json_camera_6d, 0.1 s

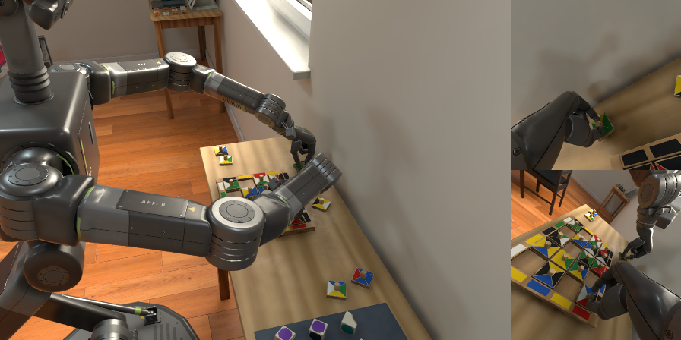R 109 108 1107, 1 81 58, -23 -56 79, 7, tips 15 30 125, 16 61 126, 6 45 65, -10 42 58, -22 41 52. L 147 -27 1310, 1 81 59, -94 21 -28, 0, tips 15 -36 124, 16 -59 125, 7 -44 72, -10 -40 64, -21 -39 58. Base. Camera 781, -1 -81 -58
{"right": {"position": [0.109, 0.108, 1.107], "rotation": [-0.974, 0.140, -0.176, -0.225, -0.565, 0.794], "gripper": 0.007, "thumb": [0.015, 0.030, 0.125], "index": [0.016, 0.061, 0.126], "middle": [0.006, 0.045, 0.065], "ring": [-0.010, 0.042, 0.058], "little": [-0.022, 0.041, 0.052]}, "left": {"position": [0.147, -0.027, 1.310], "rotation": [0.349, 0.548, -0.760, -0.937, 0.214, -0.276], "gripper": 0.000, "thumb": [0.015, -0.036, 0.124], "index": [0.016, -0.059, 0.125], "middle": [0.007, -0.044, 0.072], "ring": [-0.010, -0.040, 0.064], "little": [-0.021, -0.039, 0.058]}, "base": [0.000, 0.000, 0.000]}

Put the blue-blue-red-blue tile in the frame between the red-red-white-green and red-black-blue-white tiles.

{"right": {"position": [0.116, 0.098, 1.086], "rotation": [-0.990, 0.089, -0.107, -0.139, -0.574, 0.807], "gripper": 0.013, "thumb": [0.015, 0.027, 0.124], "index": [0.015, 0.066, 0.125], "middle": [0.006, 0.044, 0.069], "ring": [-0.009, 0.039, 0.062], "little": [-0.021, 0.039, 0.057]}, "left": {"position": [0.135, -0.041, 1.290], "rotation": [0.333, 0.551, -0.765, -0.943, 0.204, -0.263], "gripper": 0.000, "thumb": [0.015, -0.045, 0.123], "index": [0.017, -0.051, 0.123], "middle": [0.007, -0.044, 0.069], "ring": [-0.010, -0.040, 0.061], "little": [-0.020, -0.039, 0.056]}, "base": [0.000, 0.000, 0.000]}
